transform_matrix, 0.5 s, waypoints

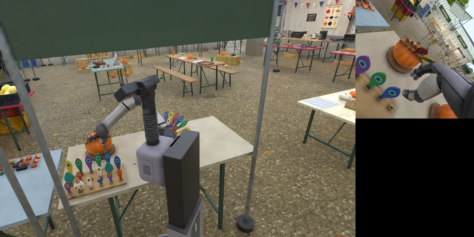R 526 -127 209, 6 -4 -100, 71 -70 8, 35, tips 13 15 104, 20 63 105, 6 63 105, -8 34 55. Base. Camera -431 710 936, 39 -81 -43, -91 -41 -5
matrix: 0.706 0.705 0.065 0.526 0.708 -0.705 -0.043 -0.127 0.015 0.076 -0.997 0.209; gripper: 0.035; thumb: 0.013 0.015 0.104; index: 0.020 0.063 0.105; middle: 0.006 0.063 0.105; ring: -0.008 0.034 0.055
base: 0.000 0.000 0.000

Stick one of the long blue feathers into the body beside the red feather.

matrix: 0.711 0.704 0.002 0.520 0.704 -0.711 0.001 -0.124 0.002 0.001 -1.000 0.175; gripper: 0.036; ring: -0.008 0.033 0.055
